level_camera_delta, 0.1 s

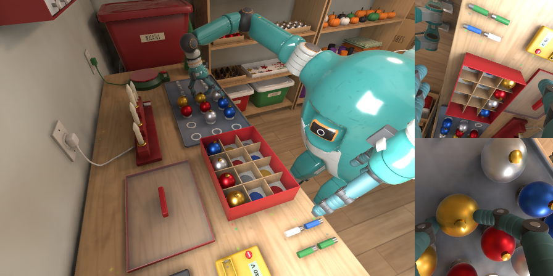R -28 478 795, 23 97 -7, 87 -24 -44, 93, tips 0 -61 145, 12 -3 136, -12 102 129. L 237 313 194, -16 97 21, -80 -1 -60, 126, tips 0 75 145, 12 -74 147, -12 -74 147. Base. Camera 534, -2 69 72, 100 4 0

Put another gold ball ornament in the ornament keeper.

R500487500500500500485t500507502i500494496m500500500 L500500500 B500500500
